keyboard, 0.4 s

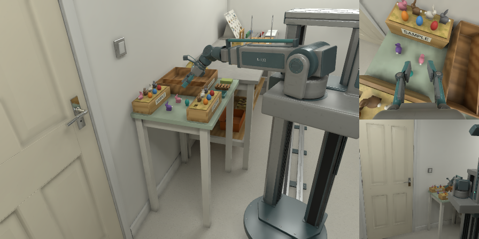R -11 549 1399, -67 74 9, 5 -8 100, 39. Base. Camera 680, -4 49 87, 100 7 0

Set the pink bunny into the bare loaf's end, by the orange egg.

> a13 f34 w9 k4 e9 j2
